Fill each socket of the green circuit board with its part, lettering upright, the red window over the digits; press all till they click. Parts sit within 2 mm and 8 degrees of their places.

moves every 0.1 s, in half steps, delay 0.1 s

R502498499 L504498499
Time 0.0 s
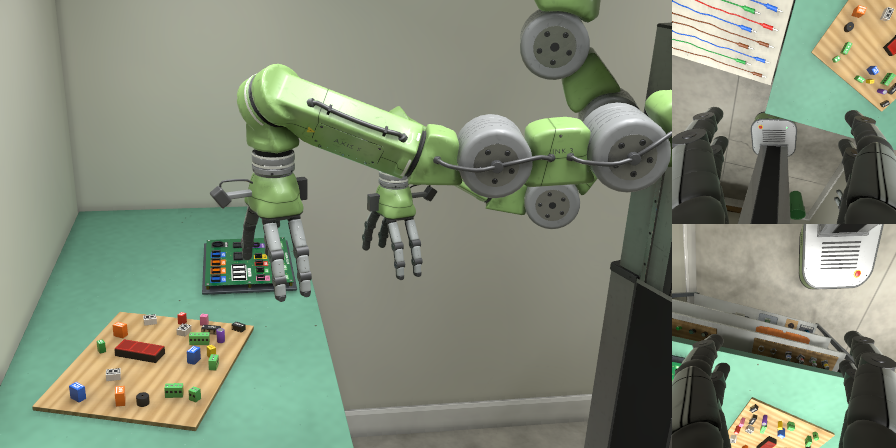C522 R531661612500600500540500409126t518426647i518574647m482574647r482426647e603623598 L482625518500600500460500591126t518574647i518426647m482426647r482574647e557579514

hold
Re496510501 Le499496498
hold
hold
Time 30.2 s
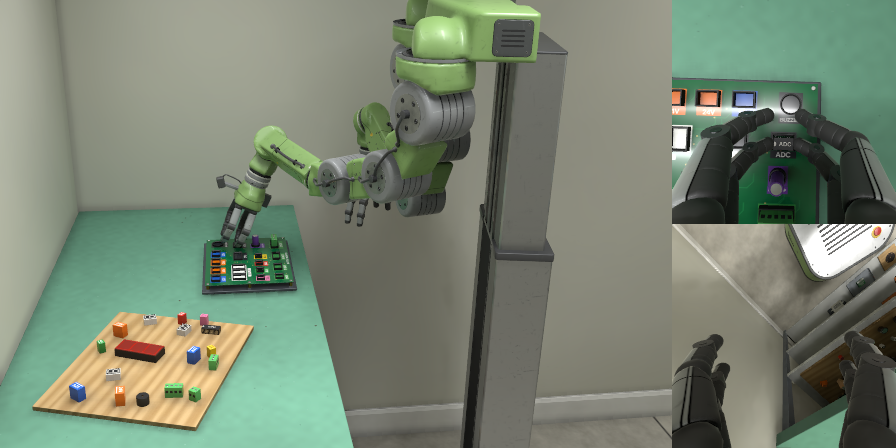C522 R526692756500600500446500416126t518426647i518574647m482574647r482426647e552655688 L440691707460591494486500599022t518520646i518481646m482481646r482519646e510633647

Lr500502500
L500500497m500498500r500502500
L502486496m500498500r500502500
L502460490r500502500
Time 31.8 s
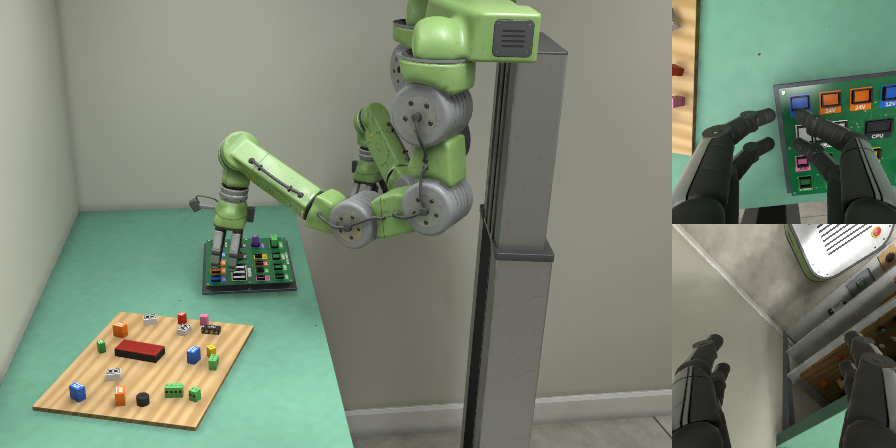C522 R526692756500600500446500416126t518426647i518574647m482574647r482426647e552655688 L444683650487599501501499600021t518519647i518482646m482481646r482519646e517642612

L509500370498510481500
L509500370497508480500
L508504376497508480500
Re500502500 L507510387496508483500e495470471
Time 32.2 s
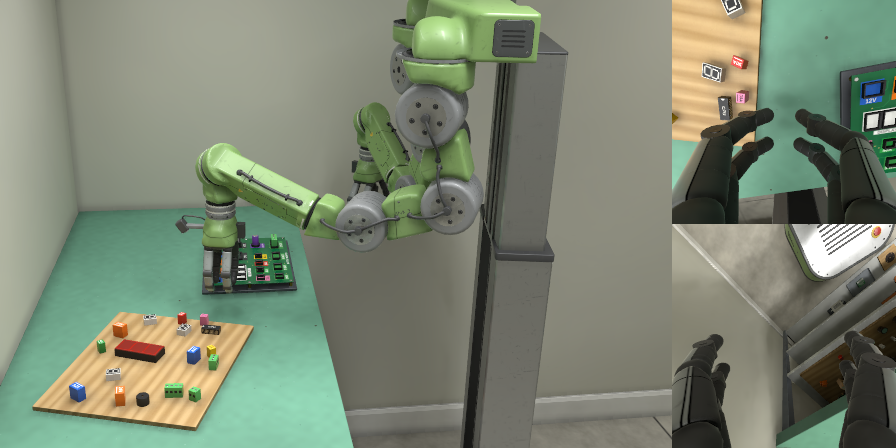C522 R526692755500600500446500416126t518426647i518574647m482574647r482426647e552655688 L446683620502600501508499600022t518519647i518481647m482481647r482519647e518637601

Re500504500 L506518411497506487500e495474478
L504526441497504493500
L503526469497502497500
hold
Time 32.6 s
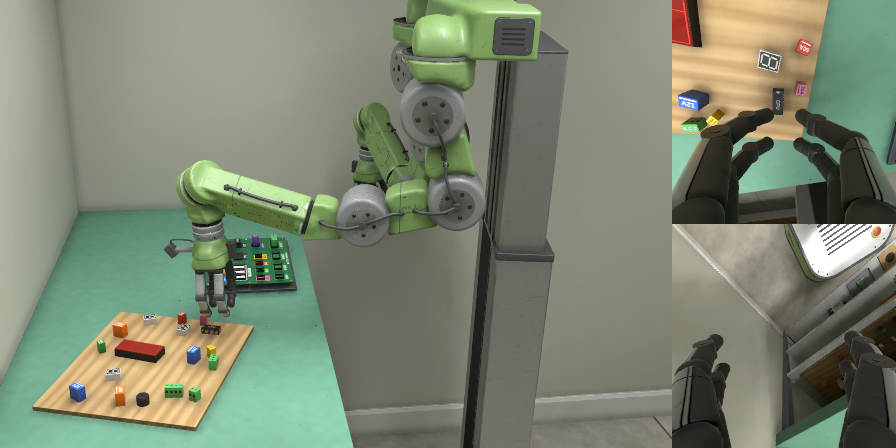C522 R526691755500600500446500416126t518426647i518574647m482574647r482426647e552655688 L447687604510599499512499599022t518519647i518481647m482481647r482519647e517635598

hold
hold
hold
hold
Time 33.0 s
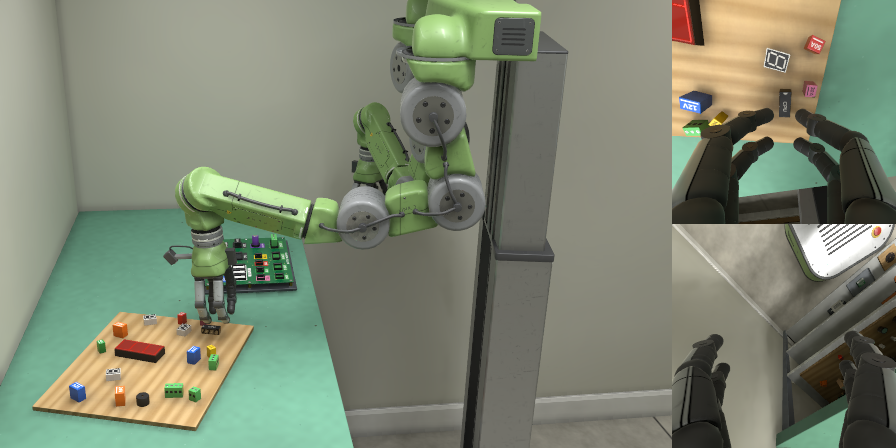C522 R526692755500600500446500416126t518426647i518574647m482574647r482426647e552655688 L447688603510599499512500599022t518519647i518481647m482481647r482519647e517635598

hold
L503500500
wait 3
L502512499
L502526499500502500500t500498500i500502500m500503500r500498500
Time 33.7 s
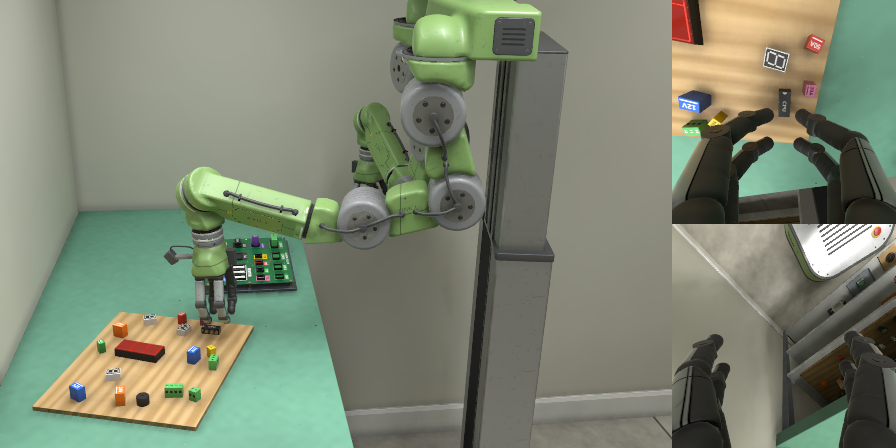C522 R526691755500600500446500416126t518426647i518574647m482574647r482426647e552655688 L447689604510599499512500599022t518519647i518481647m482481647r482519647e517635598

L502534499t500496499i500505499m500505499r500495499
L502532499t500497500i500502500m500502500r500498500
L502522499t500499500i500501500
L502510499t500496498i500505498m500505498r500495498
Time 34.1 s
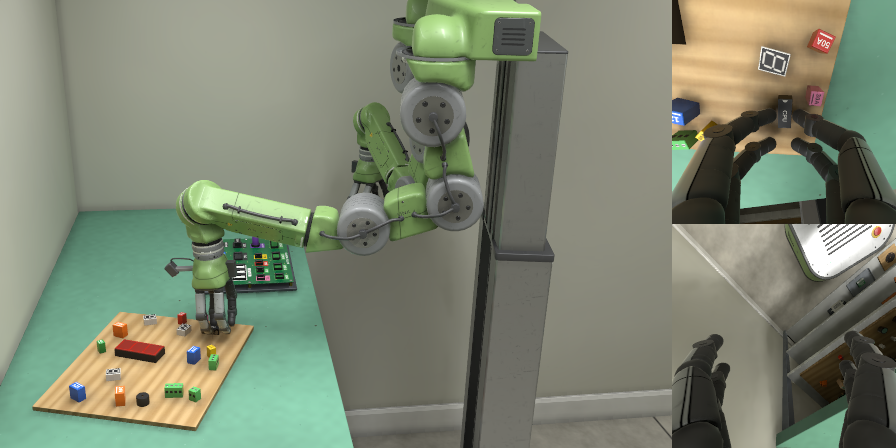C522 R526692755500600500446500416126t518426647i518574647m482574647r482426647e552655688 L447695604510599499513500599016t518516647i518484646m482484646r482517646e517638598

Lt500498500i500502500m500502500r500498500
Lt500499500i500502500m500502500r500498500
Lt500496498i500506498m500505498r500495498
L501496502t500492497i500511496m500510496r500490496
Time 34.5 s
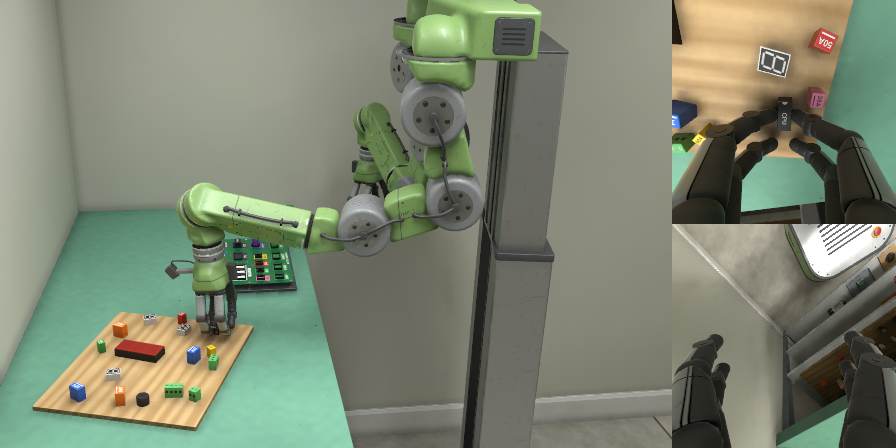C522 R526692755500600500446500416126t518426647i518574647m482574647r482426647e552655688 L447696603510599499513500599013t518515646i518485646m482486646r482514646e518639598

L502474506500496500500i500512495m500510496r500490496
L503452516500490500500t500492498
L505448557500468500500t500492497i500512495r500495498
L506458603500442500500m500504499
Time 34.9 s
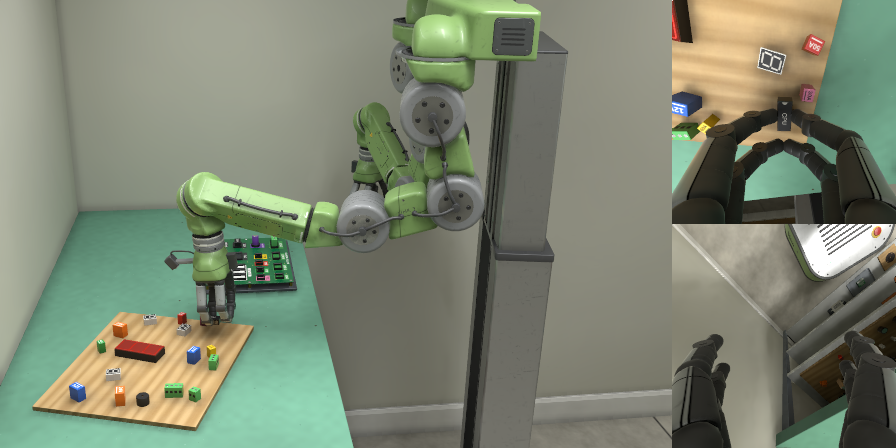C522 R526691755500600500446500416126t518426647i518574647m482574647r482426647e552655688 L447690606510600499507500600010t518513646i518487646m482494643r482507643e517637598

L505476634500426500500r500496499
L504492643502418499500
L502498647502416499500
L502498647503416500500
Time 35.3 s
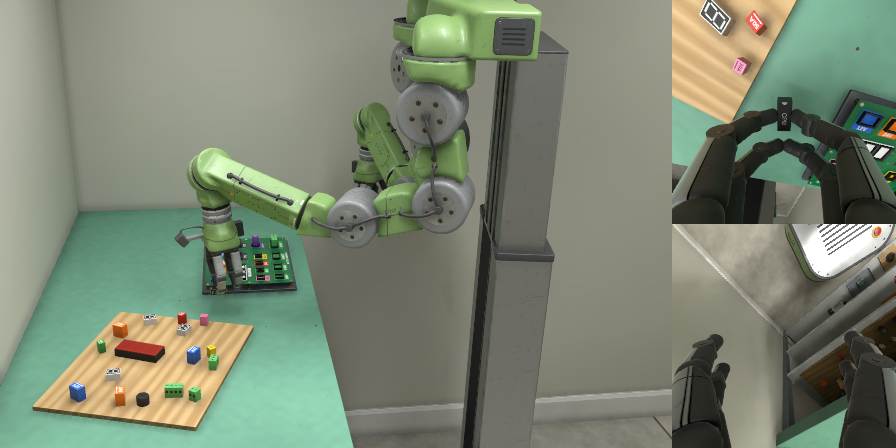C522 R526692755500600500446500416126t518426647i518574647m482574647r482426647e552655688 L448686638509599504449501586010t518513646i518487646m482494643r482506643e512639608

L502498647503416500500i500511496
L500500644503416500500m500503499r500497499
L497498643501414502500t500493498i500510497
L497498641501416502500m500502499r500498499
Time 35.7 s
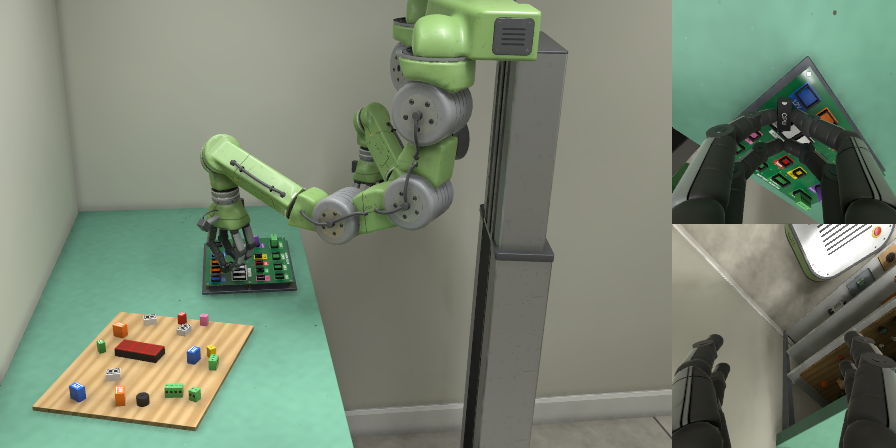C522 R526692755500600500446500416126t518426647i518574647m482574647r482426647e552655688 L447686668505600508409501542010t518513646i518487646m482493644r482507644e506642621

L497502631501420502500t500494498i500510497
L499510617504428502500t500495498i500508497m500500499r500500499
L499518585504446502500t500496499i500506498m500498501r500502501
L498524552504466502500t500497499i500504499m500497502r500503502
